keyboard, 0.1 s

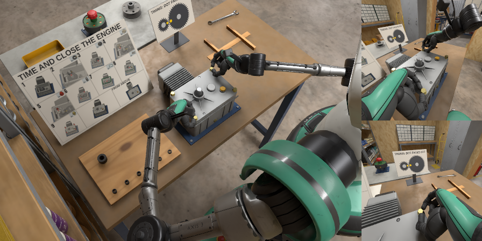R 122 923 755, -57 82 -2, -3 1 100, 2, tips 17 36 106, 18 60 108, 7 45 63, -10 41 57, -22 41 51. L 53 925 541, 57 82 0, 2 -1 -100, 2, tips 17 -34 106, 18 -58 107, 7 -45 63, -10 -42 56, -22 -41 51. Base. Camera 1926, 0 87 50, 100 0 0

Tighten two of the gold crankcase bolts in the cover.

R> e7 x2 ring 0 2 -1 L> e7 x2
